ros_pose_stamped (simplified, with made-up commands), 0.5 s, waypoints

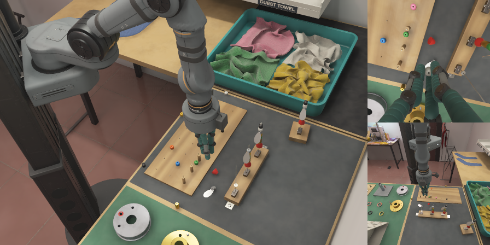R 397 -307 945, 4 -4 -100, 98 19 3, 12. Base. Camera 185 -996 1908, 14 64 -75, 95 -31 -9
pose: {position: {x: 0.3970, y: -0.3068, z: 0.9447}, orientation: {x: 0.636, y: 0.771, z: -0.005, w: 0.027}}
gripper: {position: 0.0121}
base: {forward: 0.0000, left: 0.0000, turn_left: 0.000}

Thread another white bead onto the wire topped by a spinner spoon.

pose: {position: {x: 0.4130, y: -0.3129, z: 0.9871}, orientation: {x: 0.612, y: 0.786, z: -0.085, w: 0.024}}
gripper: {position: 0.0061}
base: {forward: -0.0002, left: -0.0002, turn_left: 0.000}
